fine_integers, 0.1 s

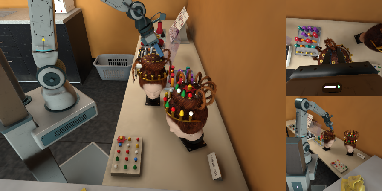R 480 -278 297, 37 -33 -87, -66 -75 0, 19. Base. Camera -176 -779 674, 57 55 -61, 68 -74 -2
48017,-27771,29703,26837,-10207,7180,1875,0,0,0

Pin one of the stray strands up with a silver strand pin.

47944,-26629,31955,26362,-11043,7042,2026,5,0,-1
